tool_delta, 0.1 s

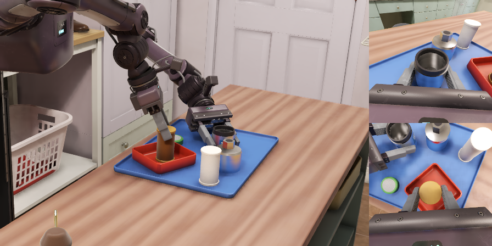R -19 507 1331, 41 91 2, 5 0 -100, 44. L 126 558 1397, 38 39 -84, -91 0 -42, 58. Base. Camera 591, 2 34 94, 100 -5 0

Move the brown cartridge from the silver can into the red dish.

R501499500500500500520 L501500500500500500490
